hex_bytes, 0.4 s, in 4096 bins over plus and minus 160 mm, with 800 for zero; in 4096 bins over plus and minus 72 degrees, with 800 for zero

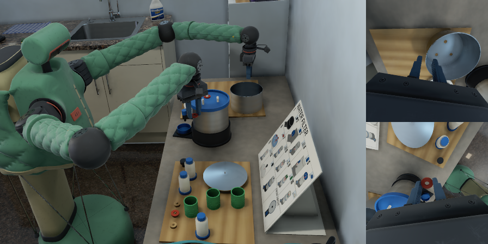R -19 751 1251, 0 100 0, -86 0 -51, 29. L 267 836 1733, -1 100 0, -31 0 -95, 26. Base. Camera 984, -4 53 85, 100 8 0

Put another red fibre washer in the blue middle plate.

448455740800800800CA27FB7FA7FF800800800C39800800800
